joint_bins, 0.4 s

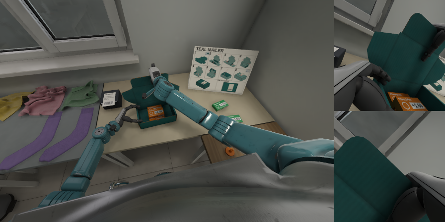R joints 39 8 -45 86 -25 -54 56, 635 -52 220, 59 3 -80, 80 3 60, 96, tips 15 -15 122, 21 104 125, 4 106 126. L joints 15 13 -17 71 103 -35 -22, 506 68 85, 8 -94 -34, -99 -5 -11, 80, tips 16 0 124, 21 -94 126, 5 -95 125. Torso joints 380. Base. Head -13 56. Camera 114 -16 645, 55 -12 -82, -22 -98 0

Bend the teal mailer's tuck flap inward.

98 125 129 113 1 165 222 255 128 130 128 128 128 128 128 128 128 128 128 128 128 128 128 128 212 127 129 128 128 128 128 127 129 128 128 128 128 128 128 128
